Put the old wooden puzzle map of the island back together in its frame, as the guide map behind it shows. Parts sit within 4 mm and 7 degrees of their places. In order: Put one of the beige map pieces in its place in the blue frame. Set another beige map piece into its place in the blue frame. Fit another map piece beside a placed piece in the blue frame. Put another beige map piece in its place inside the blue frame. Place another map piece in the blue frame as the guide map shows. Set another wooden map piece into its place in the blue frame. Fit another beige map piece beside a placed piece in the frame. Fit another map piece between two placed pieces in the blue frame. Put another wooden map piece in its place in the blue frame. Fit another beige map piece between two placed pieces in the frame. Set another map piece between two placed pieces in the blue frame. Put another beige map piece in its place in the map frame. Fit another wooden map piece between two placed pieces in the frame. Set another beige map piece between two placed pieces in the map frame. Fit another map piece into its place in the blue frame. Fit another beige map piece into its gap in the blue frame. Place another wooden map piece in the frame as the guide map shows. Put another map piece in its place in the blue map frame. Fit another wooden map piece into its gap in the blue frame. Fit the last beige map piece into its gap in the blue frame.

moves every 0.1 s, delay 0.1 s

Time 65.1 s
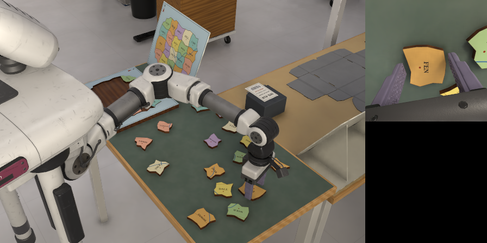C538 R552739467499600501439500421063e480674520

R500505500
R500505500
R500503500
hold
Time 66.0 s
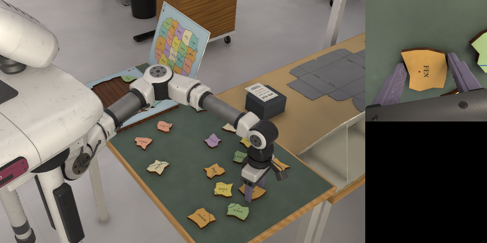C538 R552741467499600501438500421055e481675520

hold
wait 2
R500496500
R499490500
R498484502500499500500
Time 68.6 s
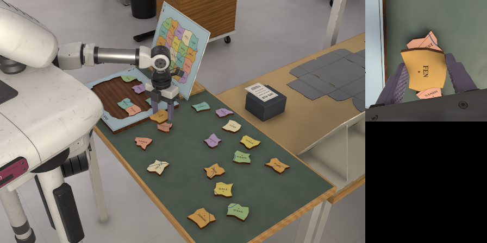C538 R478727548500600499587500450055e391663534

R457500547500472501500
R457500547500471500500
R457500547501471500500
R457500547501472500500
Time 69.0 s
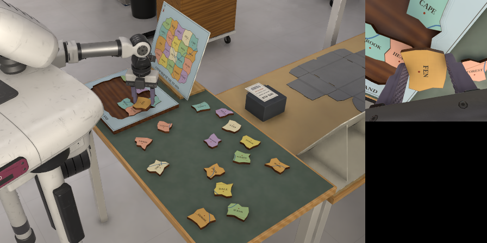C538 R459728568500600499600500491055e381663528

R457500548500472500500
R457500548500472501500
R457500547501472501500
R458500547501472501500
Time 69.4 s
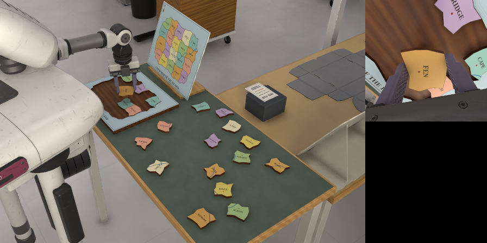C538 R441728589499600499595501532055e377664527

R459499546501472500500
R463500541501475500500
R468500535501479500500
R478502526500485500500
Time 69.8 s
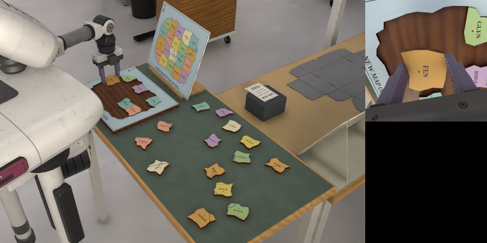C538 R424728607500600499575501566055e379666529

R487505516500491501500
R495510508500496501500
R498512503
R500512500
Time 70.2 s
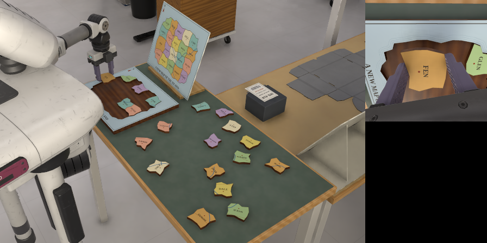C538 R418731613499600499566501575055e383669531

R501511500
R501509500
R500507500
hold
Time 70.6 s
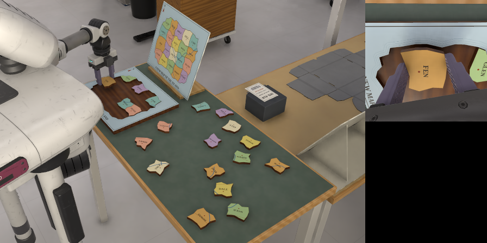C538 R419735613499600499567501575055e382671532

R500501500
hold
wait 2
R500500500500499500500
R500501499
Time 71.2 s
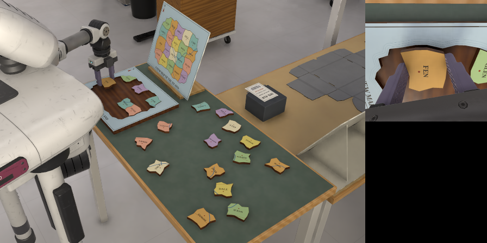C538 R418736613499600499567501575055e382671532

R501502499500499499500
R500503500
R500503500
R500504500
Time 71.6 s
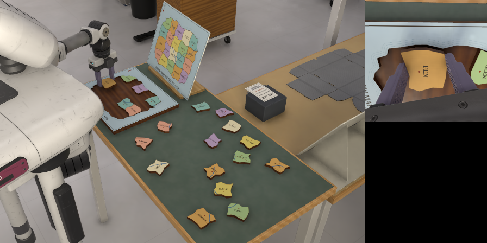C538 R419736613500600499566501575055e382672531

R500505500
R500505500
R500504501
R499503501
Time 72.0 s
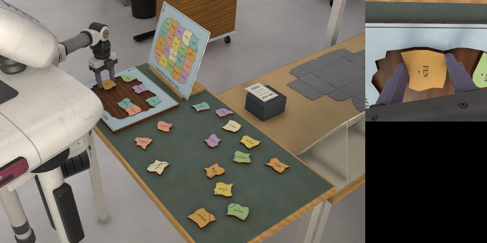C538 R419738613500600499566501575055e382673532

R499502500
R500501500
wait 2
R500501500500500500510
R500501500500500500507
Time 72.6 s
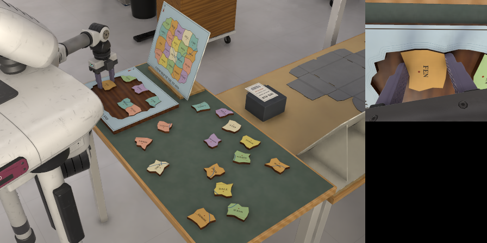C538 R418739613500600499566501575055e382673532

hold
hold
hold
hold
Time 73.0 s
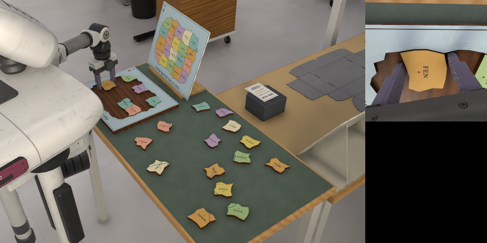C538 R418739613500600499566501575062e382673532

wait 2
R500496500
R500491500
R502486498
R505483495500501500500
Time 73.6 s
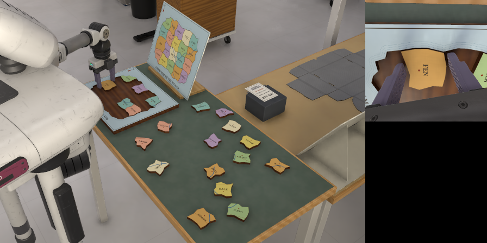C538 R418738613500600499566501575062e382672532

R513483489500502500500
R522485482500503500500
R533491473500504500500e496491496
R541496466500505500500e496494496
